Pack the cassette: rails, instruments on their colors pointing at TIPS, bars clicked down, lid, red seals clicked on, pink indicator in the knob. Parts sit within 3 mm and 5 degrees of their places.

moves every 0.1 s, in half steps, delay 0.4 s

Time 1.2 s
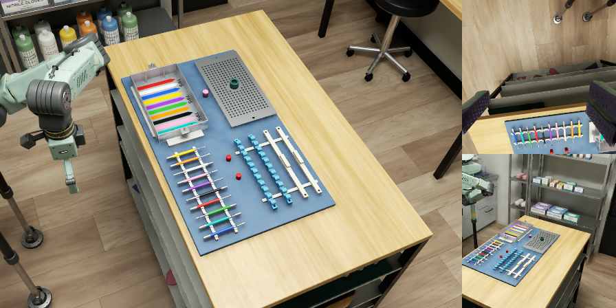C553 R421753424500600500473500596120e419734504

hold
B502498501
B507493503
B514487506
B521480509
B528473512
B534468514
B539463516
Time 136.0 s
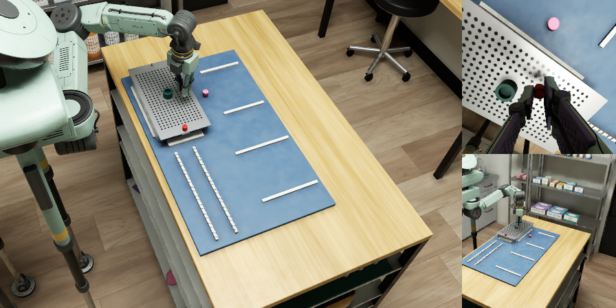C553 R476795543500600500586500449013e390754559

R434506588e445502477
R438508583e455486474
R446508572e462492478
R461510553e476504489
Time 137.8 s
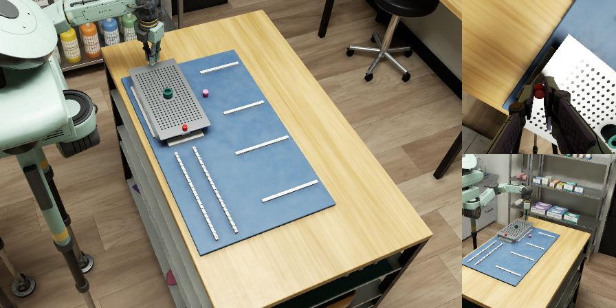C553 R450801578500600500586500449013e366757551

R500500500
hold
R500502500
R500506500
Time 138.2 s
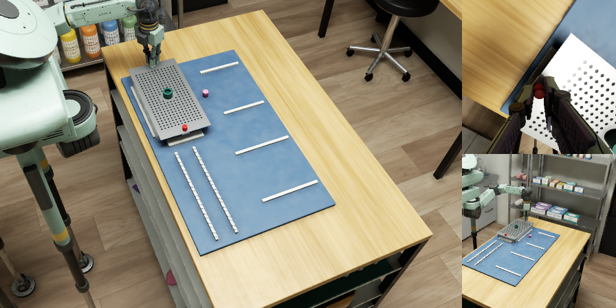C553 R450803578500600500586500449013e365758551

R500512500
R500518500
R500524500e496506499
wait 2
R500516500
R500510500
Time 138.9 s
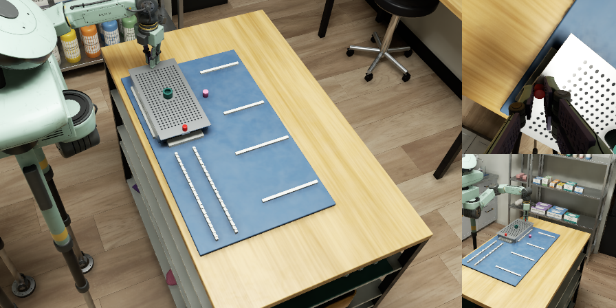C553 R450803578500600501586500449013e365758551

R500504500
R500498500
hold
hold
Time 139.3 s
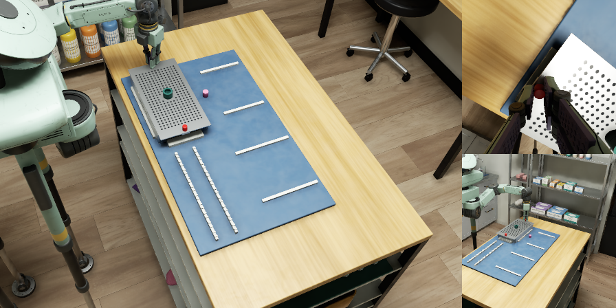C553 R450803578500600500586500449013e365758551

hold
hold
R500498500500500500511
hold
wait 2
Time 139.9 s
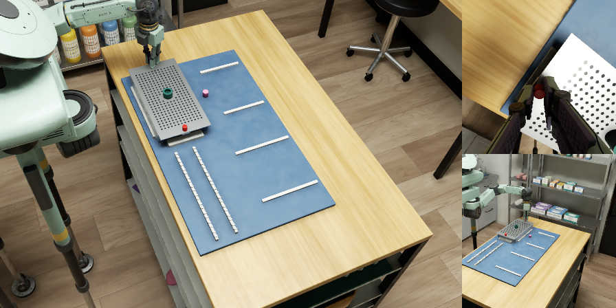C553 R450803578500600500586500449013e365758551

hold
hold
hold
hold
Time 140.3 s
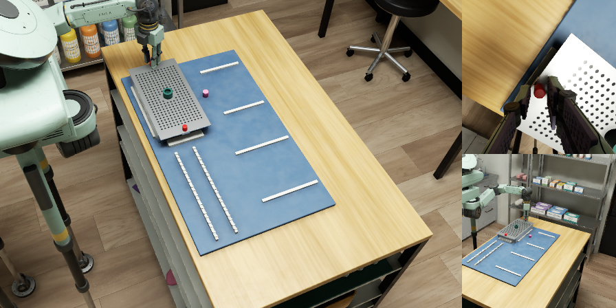C553 R450803578500600500586500449024e365758551

R501486498
R504470498
R513444495e518464498
R528428488e532452500
R555432473e552456509
R581454461500500500508e572464518
R598478453e582472522
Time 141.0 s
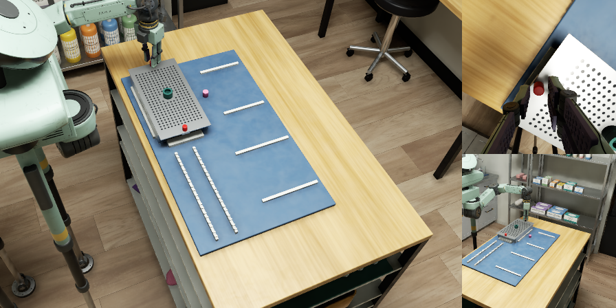C553 R451799577500600500586500449024e367755550

R603498452e587480521
R605514451e588488520
R602524451e590496518
R598540453e585506518
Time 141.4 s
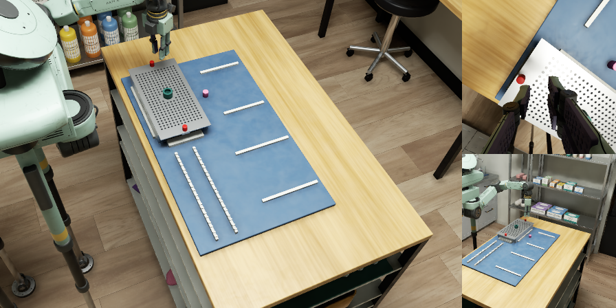C553 R466786570500600500586500449029e380747553

R590556458e579514516
R569572467e559524514
R544578479e537532513
R521566490e516530511
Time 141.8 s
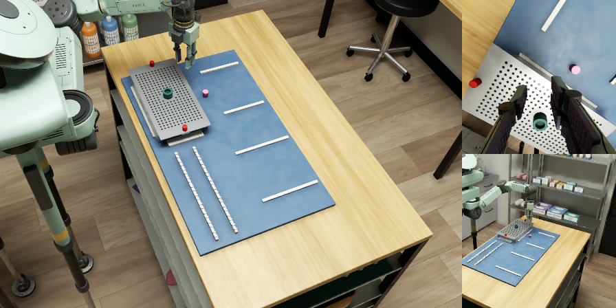C553 R484789561499600500586501449032e398745557

R509544497
R501520498
R498508499
hold
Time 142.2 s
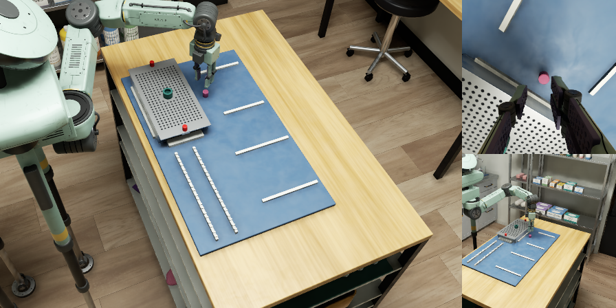C553 R497804555499600500586501449032e408751560

hold
R502508501
R502518501
R502524501
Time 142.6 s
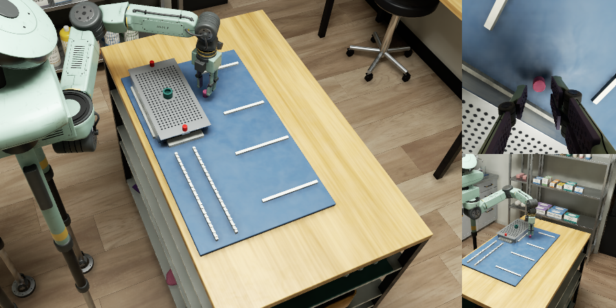C553 R497808555500600500586500449032e407752560

R500524500500500500467
R500516500
R500510500
hold
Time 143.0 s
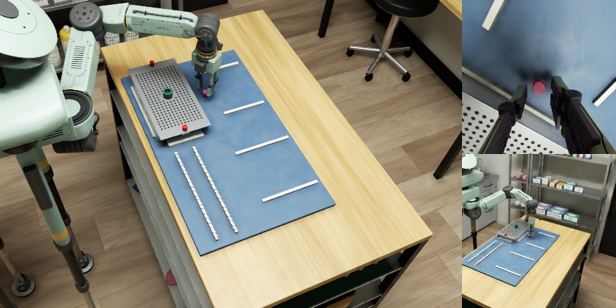C553 R498810555500600500586500449032e408754561

hold
hold
hold
hold
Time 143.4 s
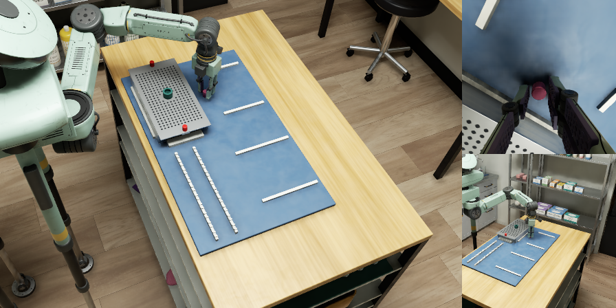C553 R498813555500600500586500449019e408755561

R500486500e501486496
R500470500
R497442498
R489422495e492464487
